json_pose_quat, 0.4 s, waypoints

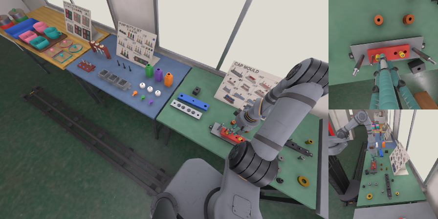R 500 67 89, -1 -1 -100, 70 -72 0, 21. Base. Head 40 60. Camera -9 211 891, 38 32 -87, 64 -77 0
{"arm": {"position": [0.500, 0.067, 0.089], "rotation": [0.001, 0.926, 0.376, -0.007], "gripper": 0.021}, "base": [0.000, 0.000, 0.000], "head": [0.699, 1.052]}

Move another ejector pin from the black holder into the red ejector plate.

{"arm": {"position": [0.522, 0.035, 0.128], "rotation": [0.000, 0.926, 0.377, -0.008]}}
